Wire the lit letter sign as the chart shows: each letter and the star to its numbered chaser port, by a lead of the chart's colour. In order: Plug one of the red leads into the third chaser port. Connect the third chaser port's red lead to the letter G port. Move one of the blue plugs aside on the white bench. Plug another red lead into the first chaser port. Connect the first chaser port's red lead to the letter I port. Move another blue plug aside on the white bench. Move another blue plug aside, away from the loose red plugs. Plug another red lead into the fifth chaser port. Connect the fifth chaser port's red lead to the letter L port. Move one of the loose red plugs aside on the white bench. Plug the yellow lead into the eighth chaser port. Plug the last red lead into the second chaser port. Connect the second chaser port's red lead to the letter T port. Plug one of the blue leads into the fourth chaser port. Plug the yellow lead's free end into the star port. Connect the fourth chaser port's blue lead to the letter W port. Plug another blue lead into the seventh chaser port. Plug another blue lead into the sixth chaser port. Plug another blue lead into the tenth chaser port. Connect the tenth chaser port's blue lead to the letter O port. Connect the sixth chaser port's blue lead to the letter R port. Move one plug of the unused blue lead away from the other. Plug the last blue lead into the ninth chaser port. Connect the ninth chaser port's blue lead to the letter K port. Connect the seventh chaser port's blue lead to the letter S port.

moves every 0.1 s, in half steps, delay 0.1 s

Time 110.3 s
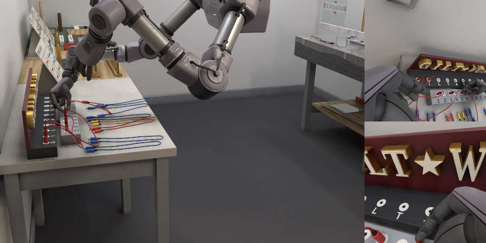C519 R381641686537573443408522469001t515535625i521557626m505544575r489540567l473538560e465584724 L435567591517546587583445513096t515512623i526395624m505394625r484394622l460398603e516578560

R504514500
R503512501i500497499
Ri500496499
R503504503i500495499
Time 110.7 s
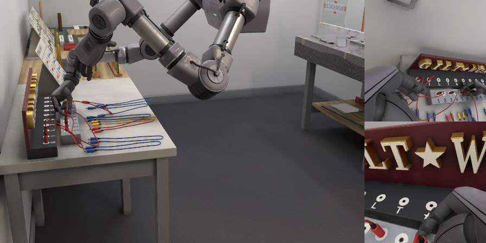C519 R383644686537573443408523468000t515537625i522560626m505544575r489540567l473538560e466585723 L435567591517546587583445513096t515512623i526395624m505394625r484394622l460398603e516578560

hold
hold
R501502502i500494498
R500498500t500497500i500497498
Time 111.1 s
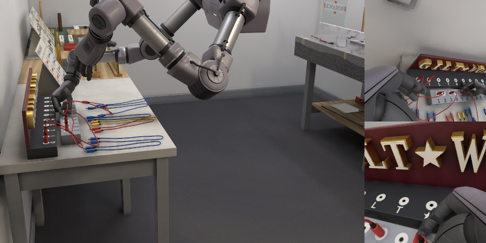C519 R383644686537573443408522468000t515537625i521559627m505544575r489540567l473538560e466585723 L435567591517546587583445513096t515512623i526395624m505394625r484394622l460398603e516578560

R498490501t500495500i500499498
R494480502i500500498
R492474501t500498500
R492476501i500500499
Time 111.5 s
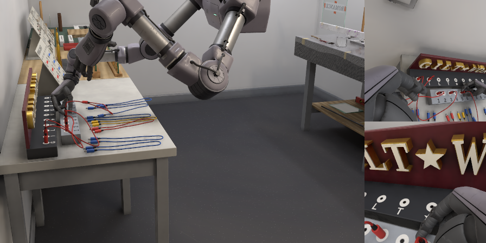C519 R382642686538573443408523469004t515532625i522559625m505544575r489540567l473538560e465585723 L435567591517546587583445513096t515512623i526395624m505394625r484394622l460398603e516578560

R496486500i500502501
hold
hold
hold
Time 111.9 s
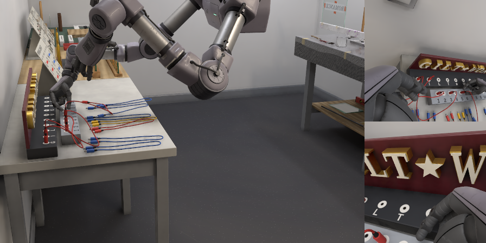C519 R381639686537573443408523469005t515532625i522560625m505544575r489540567l473538560e465584723 L435567591517546587583445513096t515512623i526395624m505394625r484394622l460398603e516578560

R503498503t500502500
R504498505t500504500i500497501
R504500505500498500500i500496501
R501502502t500505499i500496499m500500499r500500499l500500499
R499506498t500501499i500498499
